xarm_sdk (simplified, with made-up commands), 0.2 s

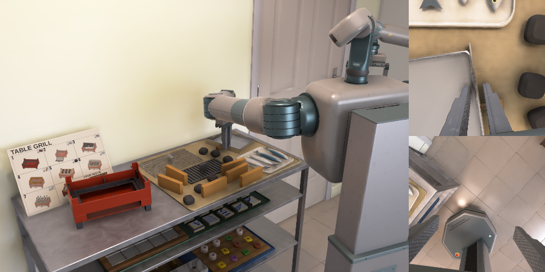R 394 -332 369, 0 0 -100, -64 -77 0, 128. L 782 128 26, 0 0 -100, -55 84 0, 23. Base. Camera -904 812 873, 87 -29 -40, -32 -95 -1
right.set_servo_cartesian([393.7, -332.1, 369.1, 179.9, -0.1, -39.9])
right.set_gripper_position(850)
left.set_servo_cartesian([781.6, 127.7, 26.1, -179.8, -0.1, -146.9])
left.set_gripper_position(150)
base.move(0.0, 0.0, 0.0)

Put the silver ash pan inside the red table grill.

right.set_servo_cartesian([393.4, -332.0, 369.2, 179.8, -0.1, -39.9])
left.set_servo_cartesian([781.3, 128.1, 19.2, -179.7, 0.1, -146.9])
